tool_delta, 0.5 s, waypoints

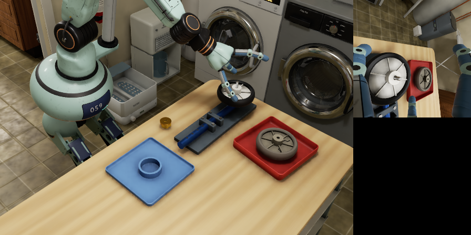R 238 711 1050, 79 61 -7, 22 -39 -89, 142, tips 0 -89 142, 77 45 143, -78 45 142. Camera 861, 2 65 76, 100 -3 0

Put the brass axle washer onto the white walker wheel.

R488507476511497485498t500510504i490494504m511494504
